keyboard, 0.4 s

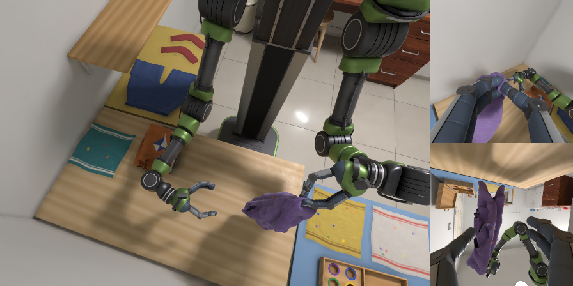R -1 858 140, 97 24 5, -9 17 98, 86, tips 0 -52 146, 12 51 147, -12 50 147. L 245 570 99, -84 41 -35, -46 -20 87, 0, tips 0 6 146, 12 -7 147, -12 -5 147. Base. Camera 1081, 1 91 40, 100 -1 0

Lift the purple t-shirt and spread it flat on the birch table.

R> d3 r2 s5 i5 e1 l3 L> d2 r1 s1 e1
